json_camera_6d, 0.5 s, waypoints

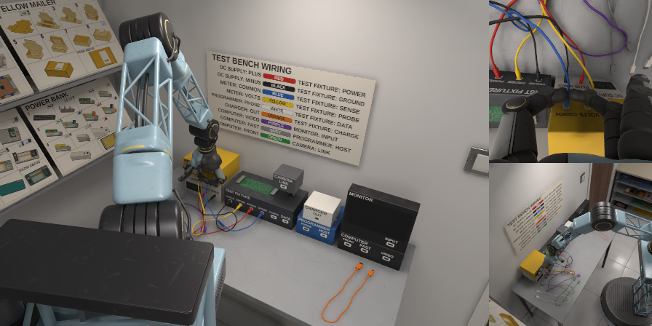R -145 80 1519, -1 74 67, -90 -29 32, 0, tips 0 -15 158, 30 112 167, 0 6 160, -30 126 156. Base. Camera 975, 2 -86 -52
{"arm": {"position": [-0.145, 0.080, 1.519], "rotation": [-0.431, 0.603, -0.671, -0.902, -0.294, 0.315], "gripper": 0.000, "thumb": [0.000, -0.015, 0.158], "index": [0.030, 0.112, 0.167], "middle": [0.000, 0.006, 0.160], "ring": [-0.030, 0.126, 0.156]}, "base": [0.000, 0.000, 0.000]}

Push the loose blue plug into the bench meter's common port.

{"arm": {"position": [-0.141, 0.075, 1.523], "rotation": [-0.432, 0.609, -0.666, -0.902, -0.287, 0.323], "gripper": 0.000, "thumb": [0.000, -0.012, 0.157], "index": [0.030, 0.116, 0.164], "middle": [0.000, 0.001, 0.157], "ring": [-0.030, 0.128, 0.154]}, "base": [0.000, 0.000, -0.001]}
